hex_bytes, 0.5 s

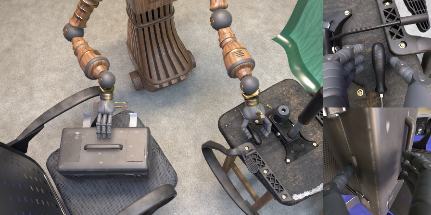R -313 1368 576, -7 61 -79, 0 -79 -61, 93, tips 0 -57 145, 23 54 147, 0 54 147, -23 54 147. L 354 1372 556, 20 76 -61, -97 7 -23, 50, tips 0 34 145, 23 -33 147, 0 -33 147, -23 -33 147. Camera 2043, -4 89 45, 100 5 0

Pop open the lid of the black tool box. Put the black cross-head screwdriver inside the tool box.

7EC91C74D8007FB80443980080D7FA8008008008008008008008008007A180F8C37F17F48019A4800800800800800800800800800800800800
